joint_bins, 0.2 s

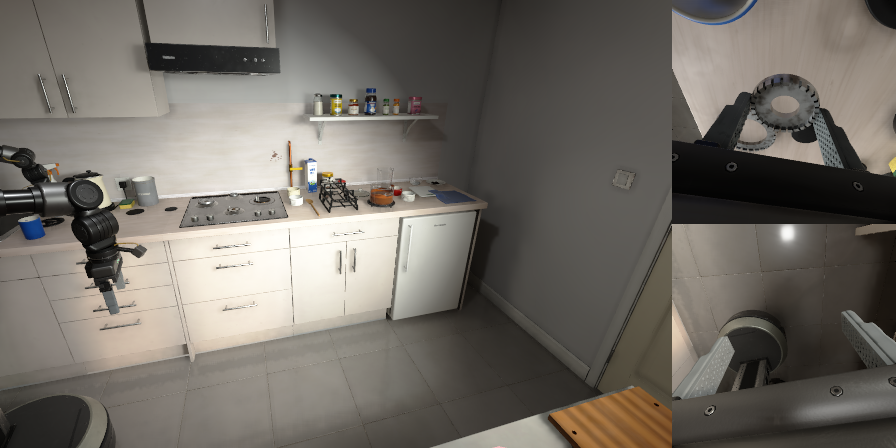R joints 121 39 -127 88 -74 24 134, 563 -386 1078, 0 0 -100, 0 -100 0, 110. L joints 54 127 -80 116 -50 15 70, 173 654 1011, 23 -7 -97, 28 96 0, 65. Torso joints 777. Base. Camera 796 -1297 1618, 39 83 -40, 91 -42 1

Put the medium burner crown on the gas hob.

127 127 128 126 128 129 127 255 127 127 129 128 127 128 129 128 128 137 128 128
